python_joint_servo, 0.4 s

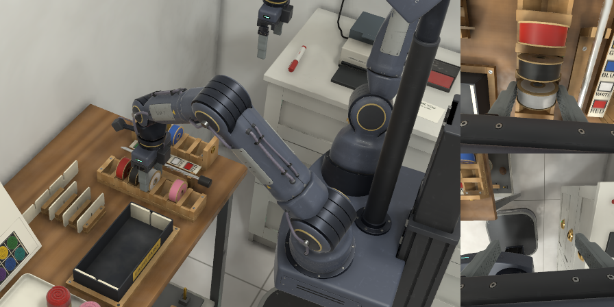R joints -10 -1 -5 100 -20 84 9, 361 -273 285, 0 0 -100, 0 -100 0, 110. L joints -13 46 1 89 -25 53 27, 513 99 55, 0 0 -100, -7 -100 0, 57. Torso joints 475. Base. Camera -90 1312 1407, 23 -70 -68, -92 -38 7
right.servo_j([-0.182, -0.021, -0.081, 1.748, -0.352, 1.460, 0.149])
right.gripper.move(0.110)
left.servo_j([-0.236, 0.804, 0.017, 1.547, -0.443, 0.926, 0.466])
left.gripper.move(0.057)
torso.move(0.475)
base.move(0.000, 0.000, 0.000)

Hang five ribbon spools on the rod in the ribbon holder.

right.servo_j([-0.183, -0.022, -0.081, 1.746, -0.352, 1.461, 0.149])
left.servo_j([-0.328, 0.758, 0.049, 1.480, -0.412, 1.068, 0.521])
left.gripper.move(0.052)
